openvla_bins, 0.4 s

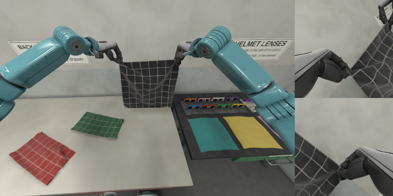R 153 -191 528, -13 37 92, -8 -93 37, 0, tips 15 41 125, 22 48 125, 5 48 126. L -148 -191 528, 26 42 87, -36 88 -32, 0, tips 18 -46 122, 24 -54 126, 7 -44 123. Base. Head 0 42. Camera 1499, 0 -74 -67

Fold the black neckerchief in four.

128 97 159 139 127 129 0 128 128 128 128 128 128 128 128 128 128 97 159 138 128 123 0 128 128 128 128 128 128 128 128 128 128 128 128 128 128
